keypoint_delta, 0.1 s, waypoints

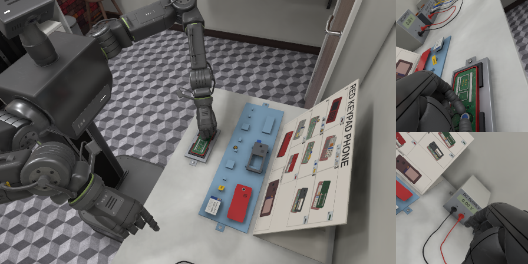R -170 521 188, 0 100 0, 93 0 -37, 61, tips 13 -11 103, 13 89 104, 5 37 63, -9 34 56, -18 33 50. L -35 741 567, 0 100 0, -12 0 99, 2, tips 14 -27 90, 15 -47 92, 6 -37 59, -8 -34 53, -18 -33 48. Camera 760, -6 78 62, 100 7 0

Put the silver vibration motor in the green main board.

R500500500496500501504500498t500500500i500500500m500500500r500500500l500500500 L500502500501499496500499504t500498499i500502499m500500501r500500501l500500502
